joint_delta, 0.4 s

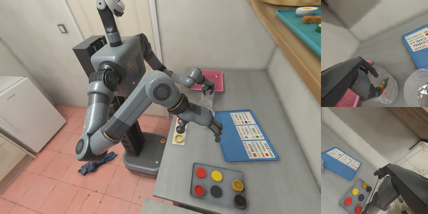R joints 11 66 17 129 67 -93 27, 500 -362 364, 1 1 -100, 100 8 1, 96, tips 17 -13 122, 29 106 123, 6 107 125, -18 107 121. L joints 13 22 -34 107 -11 -97 76, 539 189 81, 0 1 -100, -77 -64 -1, 16, tips 17 -24 124, 25 -69 125, 6 -43 74, -13 -40 66. Torso joints 700. Base. Camera 503 -676 780, -27 67 -69, 96 25 -13

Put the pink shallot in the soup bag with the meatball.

R501501499500500500501500t500500500 L529500554539515425470501t500501500i500499500m500500501r500500501 B500500500
